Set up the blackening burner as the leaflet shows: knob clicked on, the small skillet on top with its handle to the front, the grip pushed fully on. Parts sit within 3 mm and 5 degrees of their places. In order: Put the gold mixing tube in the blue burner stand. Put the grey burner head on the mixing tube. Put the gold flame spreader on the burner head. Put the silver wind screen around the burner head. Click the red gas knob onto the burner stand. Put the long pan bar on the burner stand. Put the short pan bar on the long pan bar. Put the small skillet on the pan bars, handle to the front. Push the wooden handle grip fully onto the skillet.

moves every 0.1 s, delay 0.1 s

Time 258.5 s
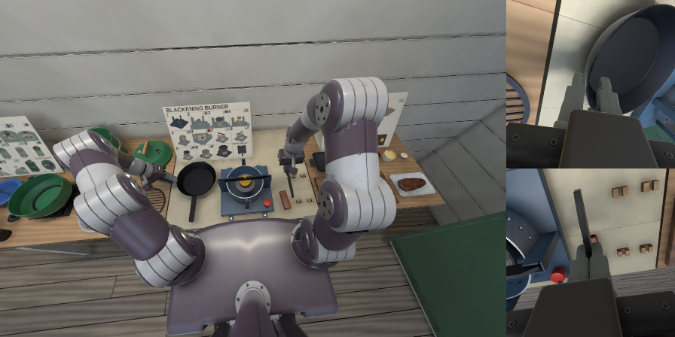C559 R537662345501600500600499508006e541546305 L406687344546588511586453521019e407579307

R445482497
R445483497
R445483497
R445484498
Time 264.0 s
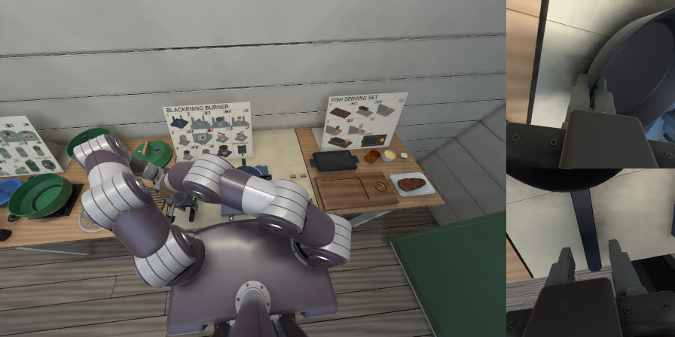C558 R434685309501600500600499505044e481579290 L413698346545589511586454521009e409587311

hold
R500507502499501500500
R499515504499501501500
R499522504
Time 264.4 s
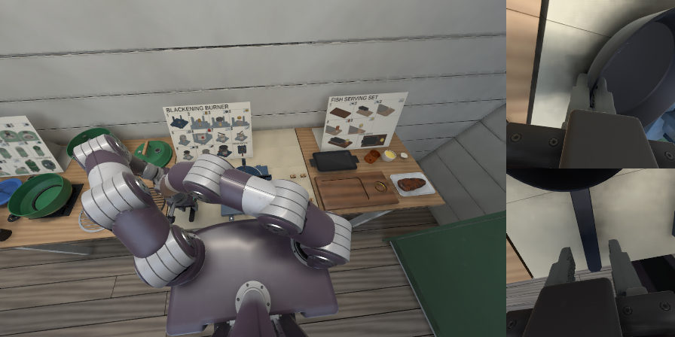C558 R434687310501600500600499504044e480582291 L413698346545589511586454521009e409587311

R500523501
R501520500
R501515499
R501508499
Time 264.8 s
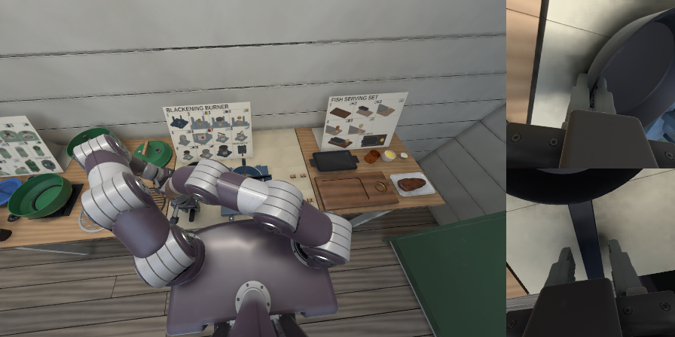C558 R434696311500600499600500504044e479589292 L413698346545589511586454521009e409587311

hold
hold
R501499500500500500460
R501499500500500500460
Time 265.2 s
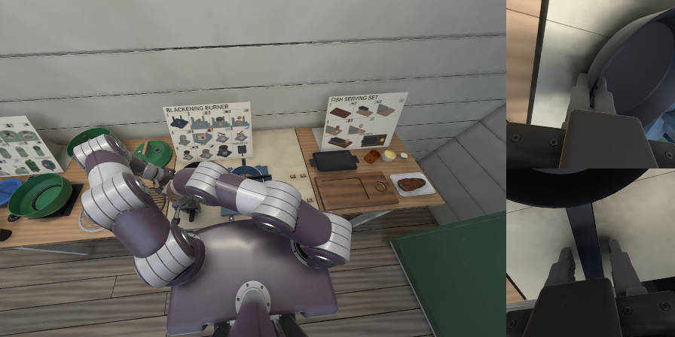C558 R434698310500600500600500504039e478589292 L413698346545589511586454521009e409587311

R501499500500500500477
R500499500
hold
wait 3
R500487500 L501487499
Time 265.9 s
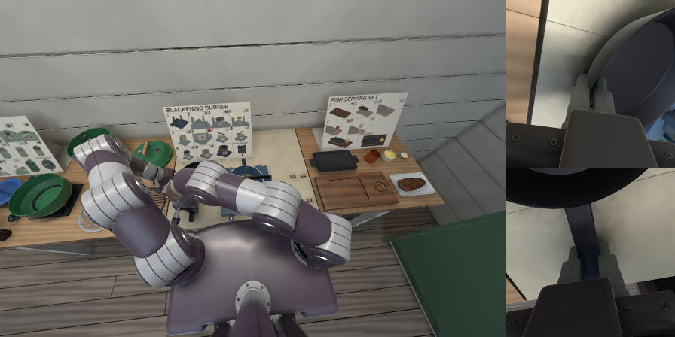C558 R434698311500600499600500504022e478589292 L413698346545589511586454521009e409587311

R501476498 L502476497
R502473489501500499500 L503473489501500498500
R504480478 L505480477
R503491474 L504488474
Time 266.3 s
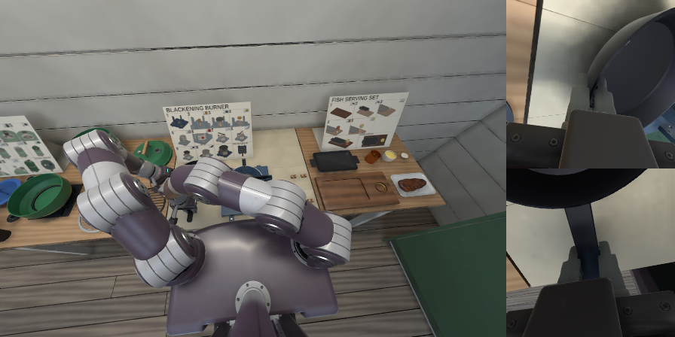C559 R435690306500600499600500504022e480582288 L413691341545589510586454521009e410579307

R502498478 L503496477
R502501488 L502499487
R501500496
L502496499
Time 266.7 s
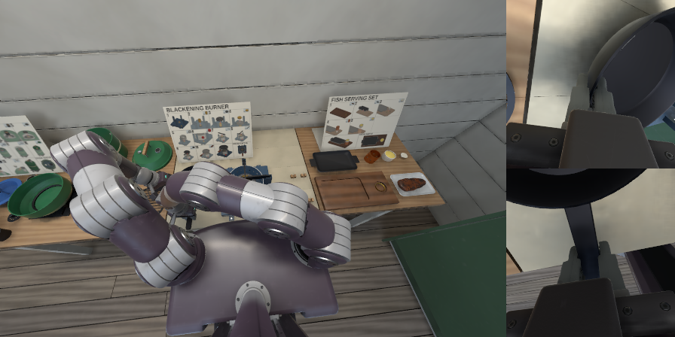C559 R435690300500600499600500504022e480581286 L414691335545589511586454521009e409578305

hold
B499500500
B491500500
B477499500
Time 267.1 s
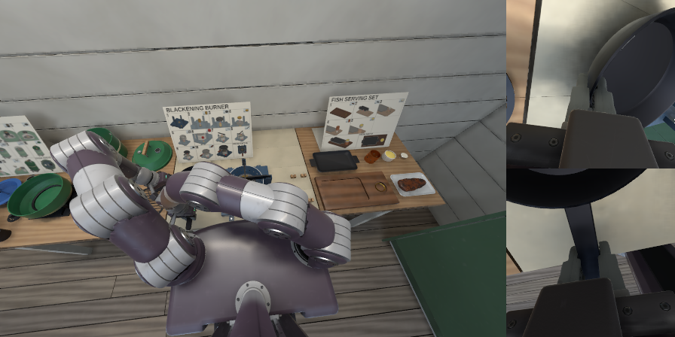C559 R435691300500600499600500503022e480581284 L414691335545589510586454521009e410578304

B461499499
B449499499
B443499499
B443498499
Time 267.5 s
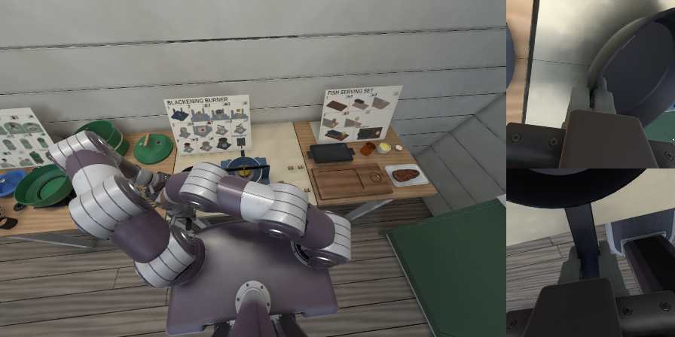C559 R435690300500600499600500503022e480580285 L414690335545589511586454521009e409577305

B449498499
B461499499
B477500499
hold
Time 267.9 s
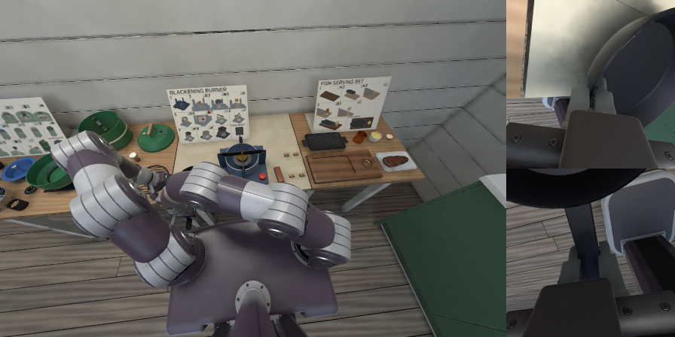C558 R435690301500600500600500503022e480581288 L414690336545589511586454521009e409578307

hold
hold
hold
hold
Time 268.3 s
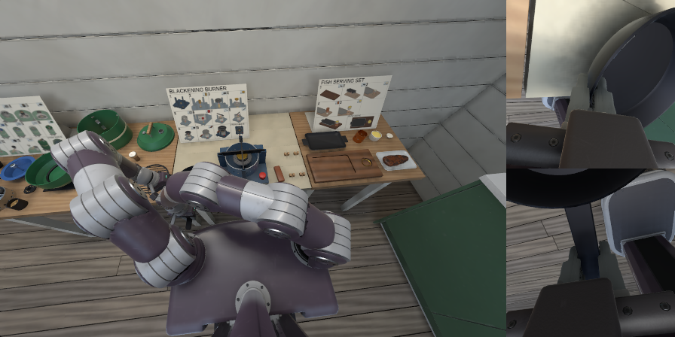C559 R435691300500600499600500503022e480581285 L414691335545589510586454521009e410578304

hold
hold
hold
R501487499500500500500 L501484499500500500500
